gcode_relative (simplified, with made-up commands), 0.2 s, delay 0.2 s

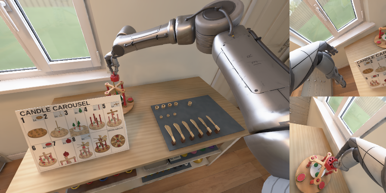R 760 74 1058, 3 3 -100, 68 73 4, 2, tips 16 37 134, 18 62 136, 7 49 68, -11 47 60. L 455 483 1226, 0 -1 -100, -97 -26 0, 104, tips 9 10 133, 25 -112 135, 6 -113 135, -11 -113 131. Base. Camera 138 -10 1388, 74 -12 -66, -16 -99 0

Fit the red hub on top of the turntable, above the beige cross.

T1 G91 G1 X-0.7 Y1.4 Z-2.6 A-0.2 B0.3 C0.4 S0.0
T2 G91 G1 X-0.1 Y-0.4 Z0.2
